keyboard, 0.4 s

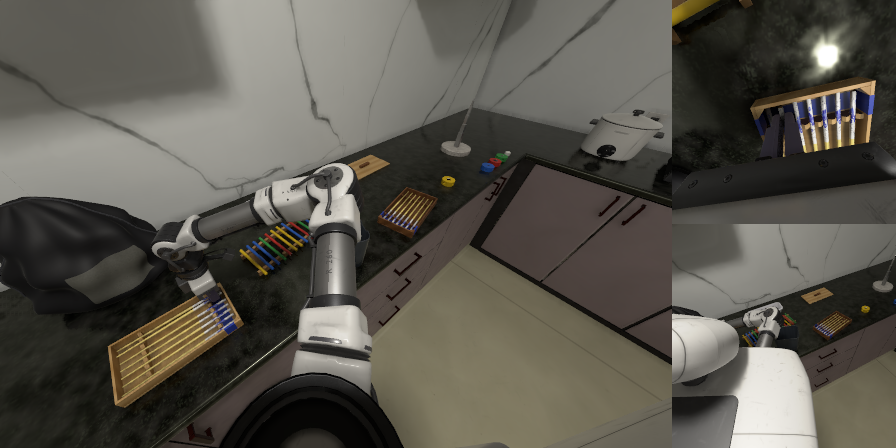R -344 575 324, 0 100 0, 66 0 -75, 5. Base. Head -14 43. Camera 1478, 0 68 73, 100 0 0

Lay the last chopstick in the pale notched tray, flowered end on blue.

> f3 z15
